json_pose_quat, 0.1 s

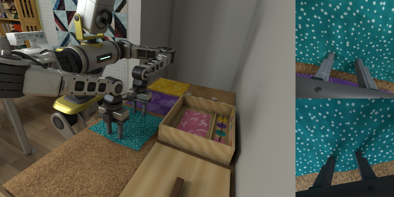R 294 -204 816, 0 0 -100, 100 -6 0, 44. L 308 -7 813, 0 0 -100, -100 7 0, 44. Base. Camera 610 -636 1241, -34 83 -44, 91 40 5
{"right": {"position": [0.294, -0.204, 0.816], "rotation": [0.002, -0.729, -0.684, -0.001], "gripper": 0.044}, "left": {"position": [0.308, -0.007, 0.813], "rotation": [0.001, -0.682, 0.732, 0.001], "gripper": 0.044}, "base": [0.000, 0.000, 0.000]}

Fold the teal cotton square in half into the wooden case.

{"right": {"position": [0.294, -0.204, 0.815]}, "left": {"position": [0.308, -0.007, 0.812]}}
